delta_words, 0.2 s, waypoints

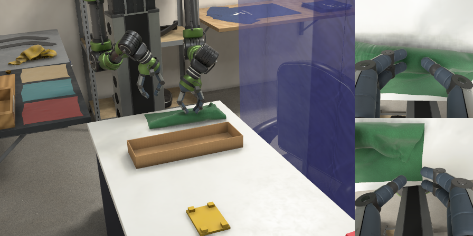R -140 690 1772, 0 100 0, -96 0 -28, 22, tips 0 -20 145, 12 19 147, -12 19 147. L 23 753 1728, 0 100 0, -97 0 -25, 22, tips 0 20 146, 12 -19 146, -12 -18 146. Base. Camera 1604, -2 42 91, 100 5 0

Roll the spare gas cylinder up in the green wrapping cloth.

R right 0 open 1t500500500i500500500m500500500 L right 1 near 3 tipaway 0 open 1t500501500i500501500m500499500 B500500500
